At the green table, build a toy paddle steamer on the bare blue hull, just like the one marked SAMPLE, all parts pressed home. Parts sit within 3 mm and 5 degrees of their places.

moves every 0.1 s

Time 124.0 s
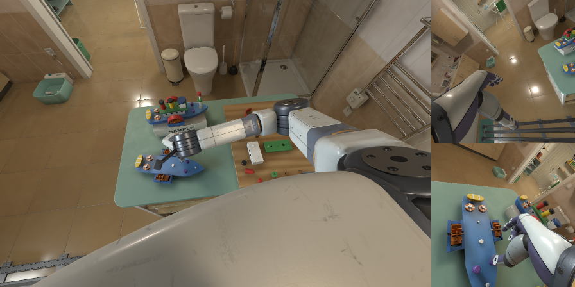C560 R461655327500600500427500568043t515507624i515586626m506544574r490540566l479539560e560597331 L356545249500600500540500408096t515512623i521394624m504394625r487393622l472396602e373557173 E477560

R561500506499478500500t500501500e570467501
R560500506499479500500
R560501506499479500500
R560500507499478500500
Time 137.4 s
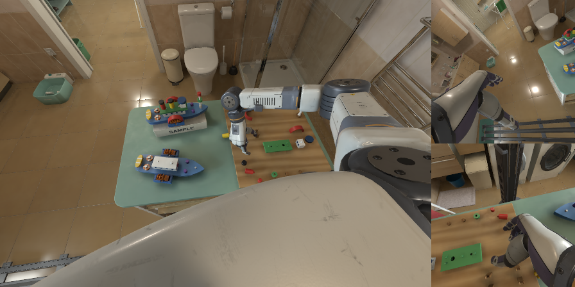C560 R538655339562579507465535413047t515504624i514589625m507543574r490540566l479539560e584582332 L356545249500600500540500408096t515512623i521394624m504394625r487393622l472396602e374557173 E477560

R538499507487480519500
R539500507488481520500
R540501507489481520500
R541502507491481521500
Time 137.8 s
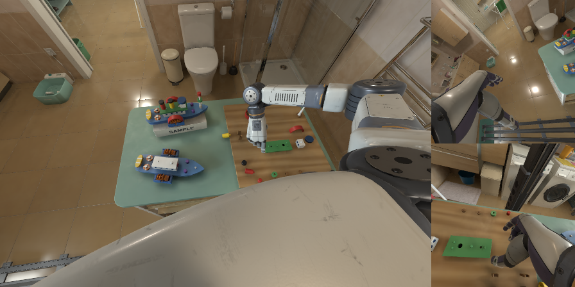C560 R554655342534594505486510402047t515504624i514589625m506543574r490540566l479539560e597577326 L356545249500600500540500408096t515512623i521394624m504394625r487393622l472396602e373557173 E477560

R541503508492482520500
R539505508494484518500
R535506507495486515500
R531508506497488513500
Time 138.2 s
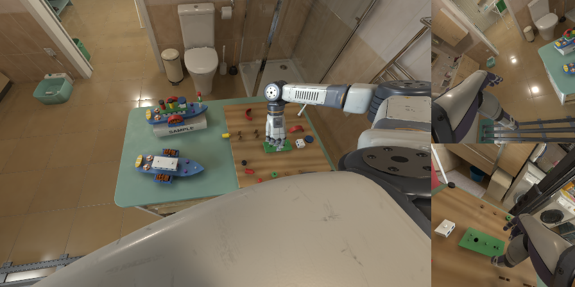C560 R567657345510599502505501400047t515504624i514589625m507543574r490540566l479539560e607573320 L356545249500600500540500408096t515512623i521394624m504394625r487393622l472396602e373557173 E477560

R525510505498491511500
R517511503499493507500
R510511501499496504500
R503507501499498502500
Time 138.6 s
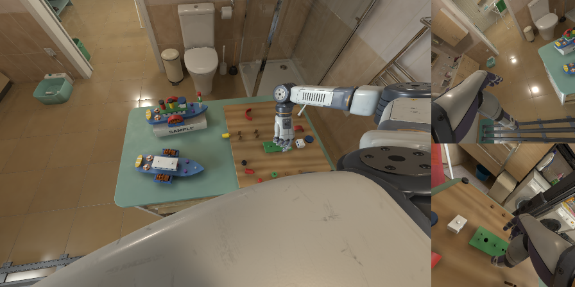C560 R573662346501600500513500401047t515504624i514589625m506543574r490540566l479539560e609572317 L356545249500600500540500408096t515512623i521394624m504394625r487393622l472396602e373557173 E477560

R501503501
hold
hold
R500503500
R499507500
